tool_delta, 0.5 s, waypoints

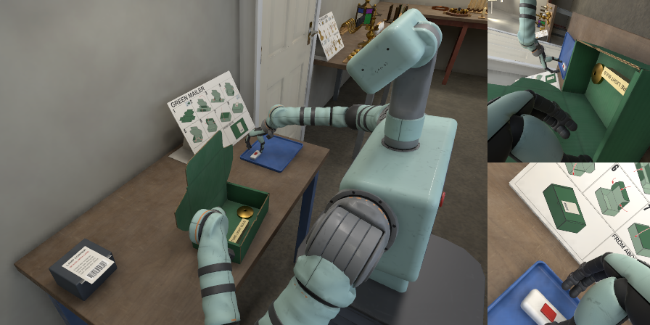R 49 762 1160, 0 100 0, -86 0 50, 42, tips 12 12 105, 18 67 106, 3 67 106. L -97 675 627, -40 87 30, -39 14 -91, 31, tips 12 -18 104, 17 -61 106, 4 -61 105. Base. Camera 804, 0 58 81, 100 0 0

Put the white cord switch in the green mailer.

R500500526500500500499t500501500i500499500m500499500 L500500500500500500499t500500500i500500500m500500500 B500500500
